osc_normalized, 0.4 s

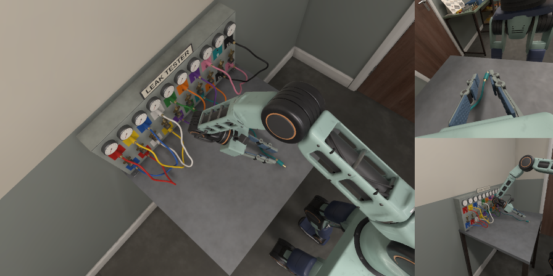R 392 -67 68, -74 -38 -56, -46 89 0, 29. Base. Camera 319 224 938, 30 -21 -93, -75 -65 -10

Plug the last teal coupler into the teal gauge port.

[-0.026, -0.029, -0.015, -0.002, 0.002, -0.186, 0.57, 0.000, 0.000, 0.000]
